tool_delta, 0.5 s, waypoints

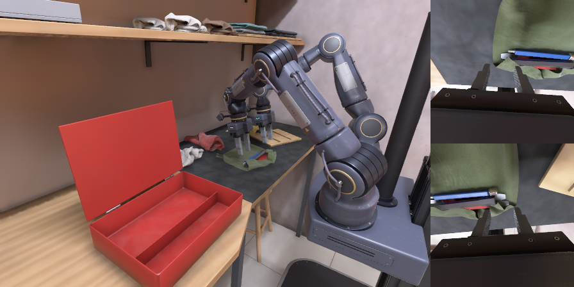R 250 395 1043, 20 96 -17, 63 0 77, 43. L 127 394 904, 20 97 -17, 63 0 78, 45. Base. Camera 471, 1 38 93, 100 -2 0

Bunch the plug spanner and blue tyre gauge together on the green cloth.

R507482499498509463497 L487476499500513500496 B500500500
